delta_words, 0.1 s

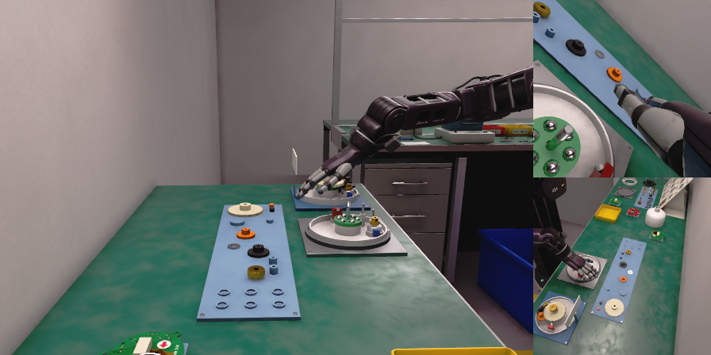R 146 273 881, 0 100 1, -100 0 -2, 25, tips 55 82 65, 21 117 86, 3 121 93, -14 109 93, -34 88 83. Base. Camera 332, 0 24 97, 100 1 0

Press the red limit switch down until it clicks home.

R close 5t495500502i498490507m500493504r500504497l498511492 B500500500
